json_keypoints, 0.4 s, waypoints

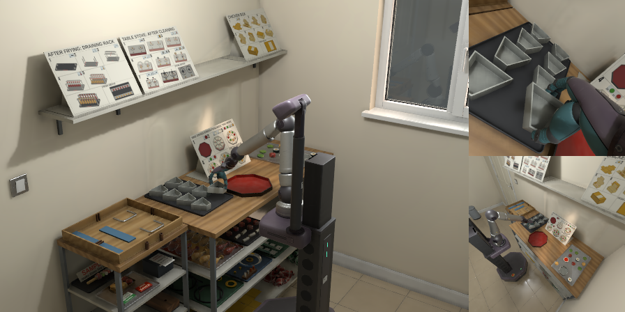R 524 -26 85, 0 -1 -100, 100 7 0, 75, tips 15 3 125, 23 93 125, 6 93 125, -10 40 60, -21 39 54. Base. Camera -1193 2254 1406, 54 -76 -37, -82 -58 0
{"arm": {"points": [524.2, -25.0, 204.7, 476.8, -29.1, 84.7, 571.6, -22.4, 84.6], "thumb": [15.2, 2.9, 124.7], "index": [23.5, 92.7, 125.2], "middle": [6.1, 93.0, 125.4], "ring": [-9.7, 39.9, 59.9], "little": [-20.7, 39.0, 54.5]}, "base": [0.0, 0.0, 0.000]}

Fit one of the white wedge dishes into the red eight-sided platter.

{"arm": {"points": [532.0, -124.1, 218.3, 495.5, -142.0, 98.5, 567.7, -106.3, 98.2], "thumb": [16.0, 24.9, 124.1], "index": [23.4, 81.6, 126.4], "middle": [6.0, 81.9, 124.6], "ring": [-9.7, 40.9, 56.9], "little": [-20.6, 39.0, 53.4]}, "base": [0.3, 0.4, 0.001]}
